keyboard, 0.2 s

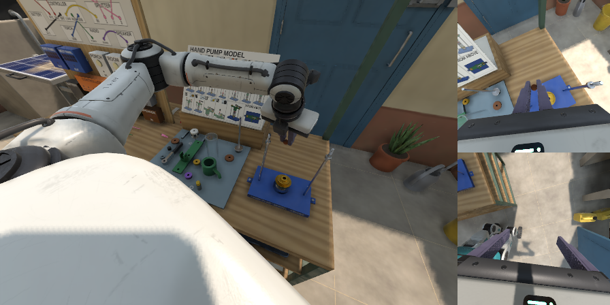R 459 190 -159, 0 100 0, 71 0 -70, 128. L 192 347 402, 32 87 38, 77 1 -64, 16. Base. Head 45 45. Camera 557, 0 71 70, 100 0 0

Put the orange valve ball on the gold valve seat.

L> d8 f29 s33 q5 x16
